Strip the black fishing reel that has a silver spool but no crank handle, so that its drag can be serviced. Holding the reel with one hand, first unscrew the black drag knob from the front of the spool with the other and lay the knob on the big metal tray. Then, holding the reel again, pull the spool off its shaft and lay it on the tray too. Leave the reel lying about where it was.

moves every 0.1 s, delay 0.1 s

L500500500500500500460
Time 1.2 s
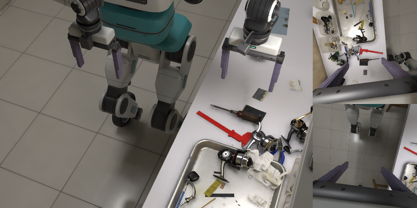C552 R440739473500600500592500461128e386684523 L552729447500600500408500539128e582680514

L501503498500500500460
L502507496500500500460
L504515490500500500460
L507524484500500500460
L510533479500500500460
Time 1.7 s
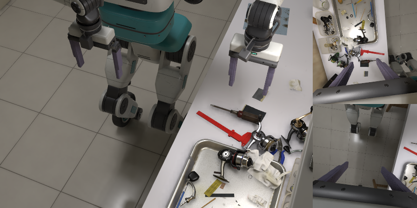C552 R440739473500600500592500461128e386684523 L553733444500600500408500539088e581681512

L511538475500500500460
L512541473500500500460
L512542472499501500477
L512540474
L510538477
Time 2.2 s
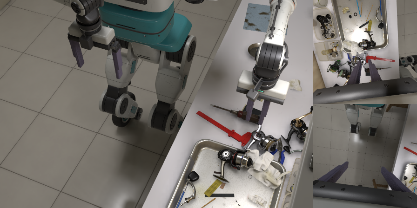C552 R440739473500600500592500461128e386684523 L559755430500600501408499540027e578686503

L508535481
L506531486
L503524492
L500516497
L500509499
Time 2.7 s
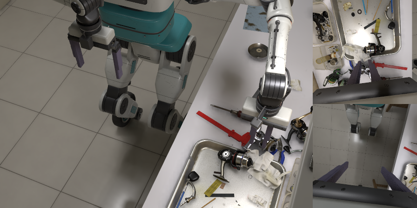C552 R440739473500600500592500461128e386684523 L562772422500600501408500540027e574690495

L500504500
hold
hold
L500500500500500500473
L500506500
L499512500
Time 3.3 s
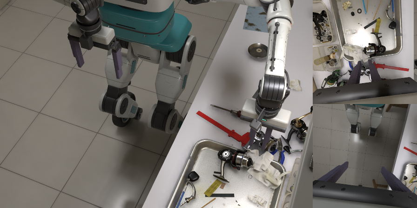C552 R440739473500600500592500461128e386684523 L562774422500600500408500540027e574691495

L499520500
L500525500500499500500
L500523499
L500517499
L500512500
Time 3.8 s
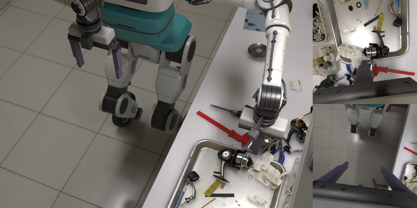C552 R440739473500600500592500461128e386684523 L562783422500600500408500539000e573694493

L500509500
L500507500
L500505500
L500505500
hold
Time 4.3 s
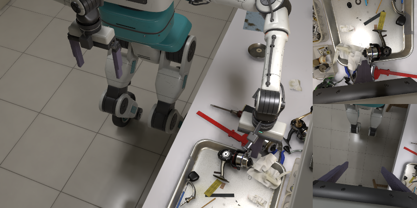C552 R440739473500600500592500461128e386684523 L562788422500600500408500539000e573695492

hold
L501504501
L501503503
L502503506
L503503508
L503503508
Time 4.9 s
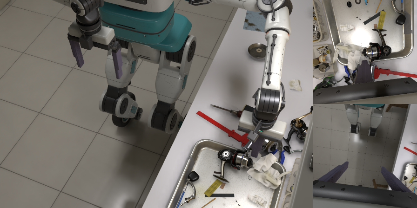C552 R440739473500600500592500461128e386684523 L562788423500600499408500539000e574695493

L503503508
L503503507
L503502505
L502497503
L501489502
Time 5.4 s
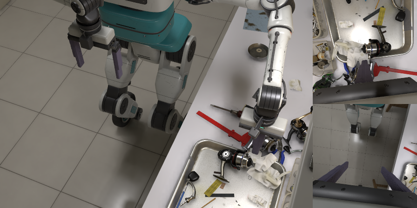C552 R440739473500600500592500461128e386684523 L563788426500600499408500539000e577696496

L500478501
L499471500500500499524
L494471497500499499500
L487474492501497500500
L475484484501493500500
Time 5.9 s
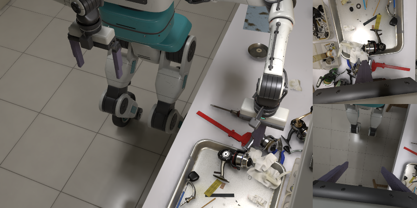C552 R440739473500600500592500461128e386684523 L562775425500600500408501538006e577693498

L464495478500489500500
L460502476500488500500
L462505477500490500500
L468510481499491500500
L474513484499493501500
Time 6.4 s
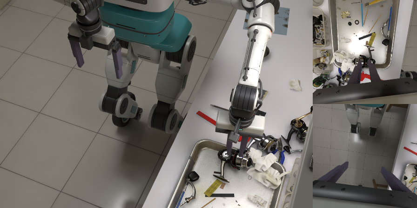C552 R440739473500600500592500461128e386684523 L542774414501600501402501520024e561687485

L482511489500495501500
L489509493500497500500
L495505497499499500500
hold
hold
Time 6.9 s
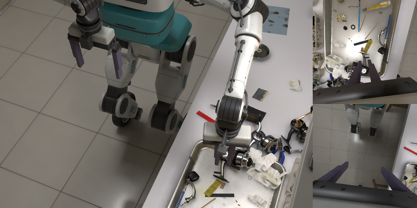C552 R440739473500600500592500461128e386684523 L534779410500600500401500513024e553689479

hold
hold
L501500500
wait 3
L501505500500499500500
L501512499
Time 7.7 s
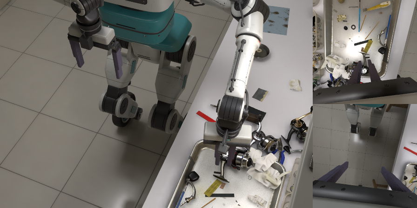C552 R440739473500600500592500461128e386684523 L535779410500600500401500513024e553689479

L500519499500499500500
L500523499500499500500
L500522500
L500518500
L500514500
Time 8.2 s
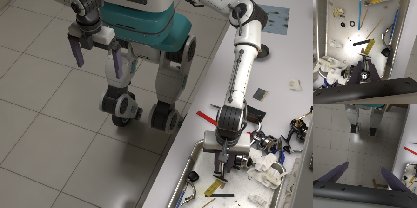C552 R440739473500600500592500461128e386684523 L535790410500600500401500511024e552694477

L500511500
L500506500
hold
hold
L500500500500499500476
hold
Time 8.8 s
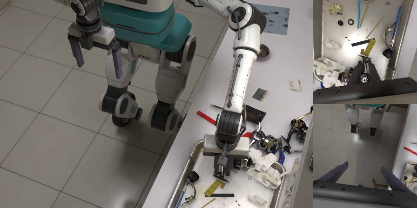C552 R440739473500600500592500461128e386684523 L535794410500600500401500512024e552696476

hold
hold
hold
hold
hold
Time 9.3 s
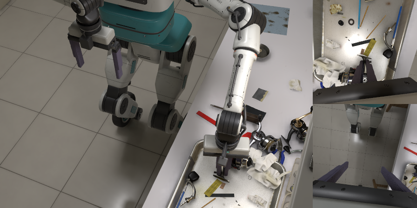C552 R440739473500600500592500461128e386684523 L535794410500600500401500511011e552696476

hold
hold
hold
L499500500
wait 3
R503502499500500498460 L499494501
R507504499499500495460 L498487501
R512507498498501491460 L497480502e500487504
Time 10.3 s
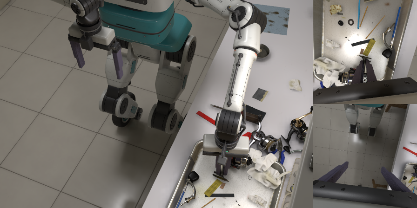C552 R441740472502600500592498461126e386685523 L535792410500600500401500511011e552695477

R517510496498501487460 L496474504501498500500e500485505
R521513495498501484460 L496467506502495501500e503485507
R522513495498501483500 L496464508502492502500e504483509
R522512495497501483500 L494467512503488503500
R522512495497501483500 L492474516504485503500
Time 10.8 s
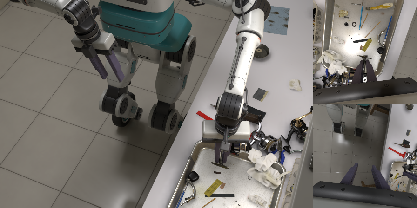C552 R452746470529596495587472460054e378693523 L533776413497600502400497501011e554687481

R523512495497501483500 L490484517505484503500
R523512495497501483500 L489493518505483503500
R522512495498501483500 L488499518505483503500
R521511495498501483500 L488501518504484503500
R522511495497501483500 L488502518504484503500
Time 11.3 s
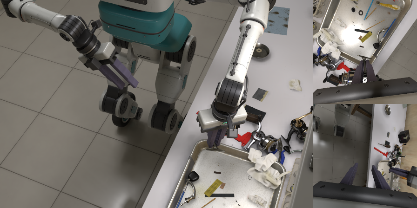C552 R464752467557581489573443461054e370708523 L527771423490599508405493469011e558682485

R522511496497501483500 L488502518505484504500
R521510496497501483500 L488502518505483504500
R520510495497501483500 L489502518504483503500
R520510495497501483500 L488501518504484503500
R520510495498502484500 L488502517505484503500
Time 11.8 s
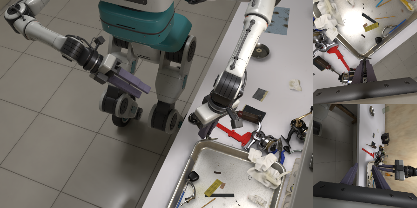C552 R476758464580558483550421464054e368727526 L521772433481598510420491440011e563681490

R519509495498501485500 L488502517505483504500
R517508496497501486500 L488502518504483504500
R512506497498501489500 L488502517504484503500
R507503498499501493500 L488501517505484503500e506496509
R503501499 L488501517505484504500e507496510
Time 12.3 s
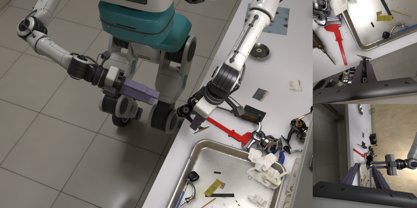C552 R484763461591536479528410467054e372745530 L514774443472595510444492417011e568681495

L489502517504484504500
L489502516504484503500
L490501514504486503500
L493500510503490503500
L496500506502494502500
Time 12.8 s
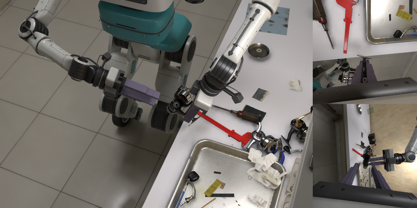C552 R485763461591534479527409467054e373747531 L509775451463593507471496404011e572679501

L498500504502497501500
R500500500
hold
hold
R505501499
R511502498501499501500
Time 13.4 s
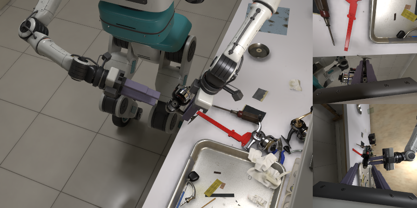C552 R485763461591535479527409467054e373747531 L508775452462592507475497403011e573679502

R519505496502499503500
R524507495502499504500
R525508495
R524509496
R520508497
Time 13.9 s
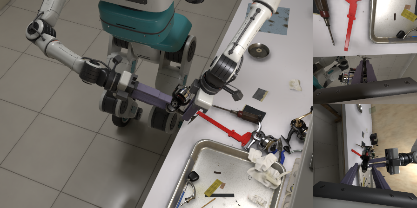C552 R494765459590539481531411465054e382745525 L508775452462592507475497403011e573679502

R515506497
R511505497
R508503498
R504502499
hold
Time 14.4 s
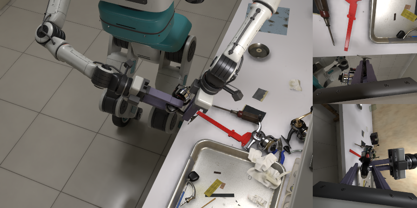C552 R503769457590539481531411465054e390746523 L508775452462592507475497403011e573679502

hold
R500499501500500500460
R500499500500500500460
R500500500500500500460
hold
hold
